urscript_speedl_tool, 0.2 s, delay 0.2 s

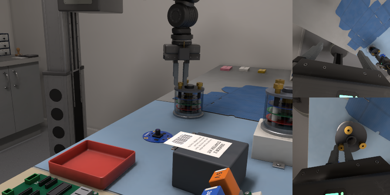R 113 193 922, 0 100 0, 100 0 9, 17. L 355 -119 1330, 0 100 0, -18 0 -98, 110. Base. Camera 1130, 0 26 97, 100 -1 0

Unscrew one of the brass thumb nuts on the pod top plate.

speedl(in_tool([0.001, 0.000, -0.001, 0.00, 0.00, -0.02]), a=5) # right
rq_move(235) # right
speedl(in_tool([0.000, 0.000, 0.000, 0.00, 0.00, 0.00]), a=5) # left
rq_move(0) # left
set_base([0.000, 0.000, 0.00])
